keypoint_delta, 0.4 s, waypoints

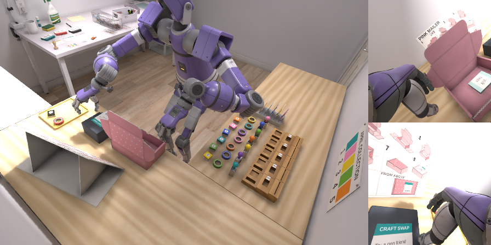R -412 716 797, -10 99 -2, -92 -10 -39, 60, tips 15 9 124, 24 84 125, 7 85 125, -10 40 66. L -12 643 601, -4 100 -4, 69 5 72, 31, tips 15 -24 124, 24 -70 125, 7 -70 125, -10 -40 66. Base. Camera 838, 6 69 72, 100 -9 0

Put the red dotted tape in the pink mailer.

R344518524497503478478492523t500500500i500500500m500500500r500500500 L500500500503500503497500497t501501499i500500500m501500500r500500500 B500500500
